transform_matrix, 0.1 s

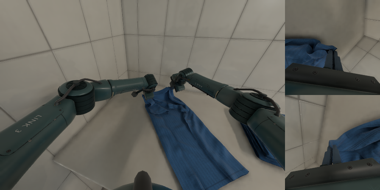R 755 -217 903, 62 7 -78, -74 -28 -61, 4. L 676 -19 898, 61 7 -79, 75 27 60, 3. Base. Head 0 36. Camera 117 0 1301, 81 0 -59, 0 -100 0
right matrix: 0.259 -0.739 0.621 0.755 -0.959 -0.275 0.073 -0.217 0.117 -0.614 -0.780 0.903; gripper: 0.004
left matrix: -0.257 0.753 0.606 0.676 0.960 0.270 0.072 -0.019 -0.109 0.600 -0.793 0.898; gripper: 0.003
base: 0.000 0.000 0.000
head: 0.002 0.629

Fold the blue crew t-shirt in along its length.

right matrix: 0.268 -0.715 0.646 0.765 -0.957 -0.274 0.093 -0.209 0.110 -0.644 -0.757 0.883; gripper: 0.005
left matrix: -0.261 0.726 0.637 0.684 0.960 0.267 0.088 -0.011 -0.106 0.634 -0.766 0.877; gripper: 0.004
head: 0.003 0.629
